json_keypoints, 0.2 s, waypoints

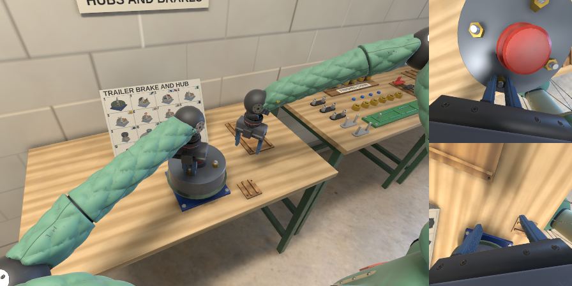R 693 20 122, 1 0 -100, -80 -60 0, 80. L 624 286 146, 0 0 -100, -52 -86 0, 18. Base. Camera 98 456 757, 68 -33 -66, -39 -92 6
{"right": {"points": [691.7, 20.4, 242.2, 732.3, 49.9, 122.4, 652.7, -10.1, 122.1]}, "left": {"points": [624.9, 285.9, 266.0, 614.6, 269.8, 146.0, 634.3, 302.4, 146.0]}, "base": [0.0, 0.0, 0.000]}

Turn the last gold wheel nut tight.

{"right": {"points": [691.9, 20.2, 242.0, 732.9, 49.3, 122.2, 652.6, -9.7, 121.9]}, "left": {"points": [625.7, 284.8, 265.9, 617.5, 261.4, 146.0, 632.8, 308.1, 145.9]}, "base": [0.0, 0.3, 0.000]}
